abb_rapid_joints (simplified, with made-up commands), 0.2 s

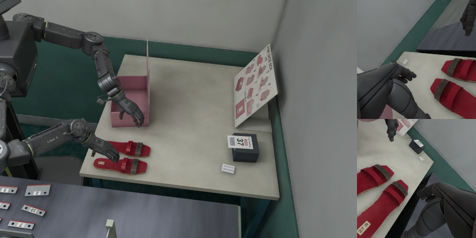R joints 42 82 -61 127 40 -59 65, 448 -335 931, 0 1 -100, 99 -13 0, 81, tips 13 -12 103, 18 91 103, 4 91 104, -10 92 102, -23 88 85. L joints 73 4 -87 82 40 -60 53, 550 -156 951, 9 -6 -99, -82 56 -10, 81, tips 13 12 102, 17 -89 104, 3 -91 105, -11 -92 101, -24 -89 85. Torso joints 758. Base. Camera 618 -1217 2045, 10 70 -71, 99 -8 6
T_ROB_R: MoveAbsJ [42.1,82.3,-61.5,127.2,39.5,-58.6,65.5], v10, fine, tool0;
T_ROB_R: g_MoveTo 80.6;
T_ROB_R: Set_thumb [12.6,-11.9,102.8];
T_ROB_R: Set_index [18.1,91.2,103.4];
T_ROB_R: Set_middle [3.5,91.0,104.3];
T_ROB_R: Set_ring [-10.4,91.5,101.5];
T_ROB_R: Set_little [-23.1,88.4,85.4];
T_ROB_L: MoveAbsJ [73.4,3.8,-87.2,81.6,40.1,-59.5,53.0], v10, fine, tool0;
T_ROB_L: g_MoveTo 80.6;
T_ROB_L: Set_thumb [12.5,12.3,102.4];
T_ROB_L: Set_index [17.3,-88.6,104.3];
T_ROB_L: Set_middle [3.2,-91.0,104.6];
T_ROB_L: Set_ring [-10.6,-91.5,101.5];
T_ROB_L: Set_little [-23.9,-89.5,84.7];
Set_torso [758.3];
Set_base [0.0,0.0,0.0];

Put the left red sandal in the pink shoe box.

T_ROB_R: MoveAbsJ [42.2,82.1,-61.4,128.1,39.1,-59.7,66.0], v150, fine, tool0;
T_ROB_R: Set_thumb [12.8,-11.7,102.7];
T_ROB_R: Set_index [18.1,91.2,103.5];
T_ROB_R: Set_middle [3.5,91.7,104.1];
T_ROB_R: Set_ring [-10.4,91.7,101.5];
T_ROB_R: Set_little [-23.4,89.8,84.4];
T_ROB_L: MoveAbsJ [73.4,4.8,-87.1,83.0,39.9,-59.7,53.4], v200, fine, tool0;
T_ROB_L: Set_thumb [12.6,11.8,102.3];
T_ROB_L: Set_index [17.5,-91.1,103.3];
T_ROB_L: Set_middle [3.1,-91.5,104.9];
T_ROB_L: Set_ring [-10.5,-91.7,101.4];
T_ROB_L: Set_little [-24.0,-89.7,84.9];
Set_base [11.9,-17.3,-1.4];
